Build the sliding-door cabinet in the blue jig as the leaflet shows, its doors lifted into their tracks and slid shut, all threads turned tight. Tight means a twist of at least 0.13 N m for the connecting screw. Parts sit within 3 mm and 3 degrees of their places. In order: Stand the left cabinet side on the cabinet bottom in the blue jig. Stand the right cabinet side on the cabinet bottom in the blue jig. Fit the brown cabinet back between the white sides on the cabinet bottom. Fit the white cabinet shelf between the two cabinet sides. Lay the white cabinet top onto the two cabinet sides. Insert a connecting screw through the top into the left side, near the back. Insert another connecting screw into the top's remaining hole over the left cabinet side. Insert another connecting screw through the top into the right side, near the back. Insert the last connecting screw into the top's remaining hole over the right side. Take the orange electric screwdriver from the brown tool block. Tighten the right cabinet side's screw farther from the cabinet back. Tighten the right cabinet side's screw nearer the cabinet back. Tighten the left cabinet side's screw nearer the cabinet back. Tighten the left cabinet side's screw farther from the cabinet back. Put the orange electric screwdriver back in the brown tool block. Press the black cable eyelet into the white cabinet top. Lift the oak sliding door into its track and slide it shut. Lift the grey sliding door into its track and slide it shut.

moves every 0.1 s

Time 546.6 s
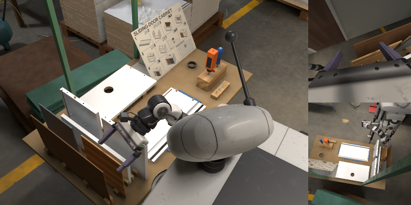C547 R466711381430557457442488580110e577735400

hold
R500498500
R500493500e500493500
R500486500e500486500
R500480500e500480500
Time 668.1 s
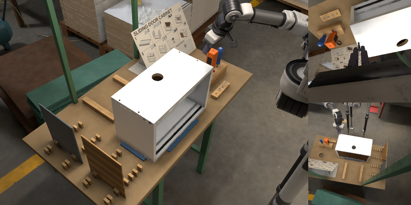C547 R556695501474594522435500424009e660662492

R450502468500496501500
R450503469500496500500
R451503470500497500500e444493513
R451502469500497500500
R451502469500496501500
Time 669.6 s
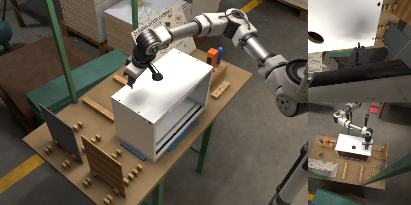C547 R479699455469594517450499414009e576653490

R468504479500497500500
R478509486
R485512490
R492510495
hold
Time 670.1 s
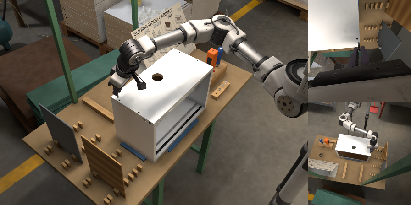C547 R468703448469594516452500412009e565655483

hold
hold
hold
hold
hold
R502502501
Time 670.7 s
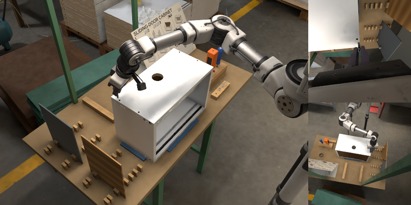C547 R468703448469594516452499412009e565655483

R503505501
R503506501500500499500
R502506501
R501506500
R501506500
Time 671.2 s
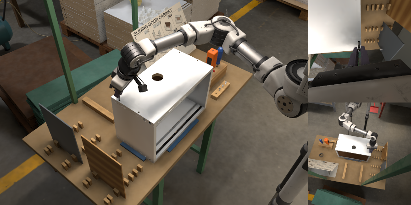C547 R469706448470594516452500412009e565656484

R500506500
R500506500
R500504500
hold
R500500500
hold
R500501500
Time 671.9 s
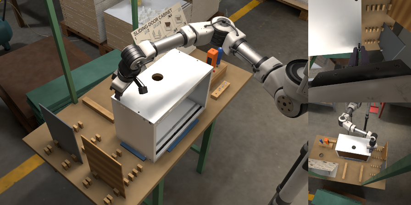C547 R469708448470594516452500412009e566657484

R500506500
R500511500500500500515
R500509500
hold
hold
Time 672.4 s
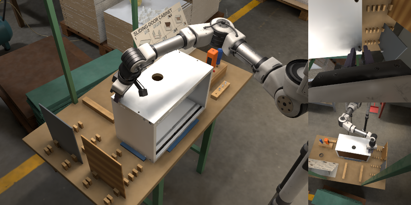C547 R469712448470594516452500412024e565659485

R500498500
R501485500
R504473502500501500500
R518473512500502500500
R534482522500503500500
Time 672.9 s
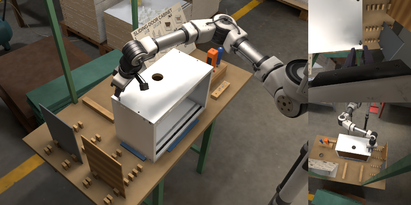C547 R472704450470594517451500413024e568654486

R544492530500504500500e542498526
R547497531500504500500
R548499530500504500500
R548500530500504499500
R548500531500504499500
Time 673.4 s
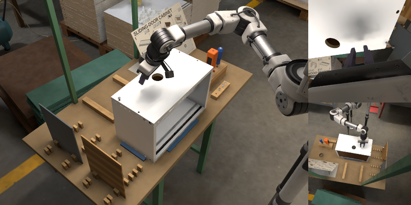C547 R496701464471594519445500416024e592653497

R548500531499504499500
R548500531500504500500
R548499531500505500500e554507508
R548500531500505499500
R548500531500504499500
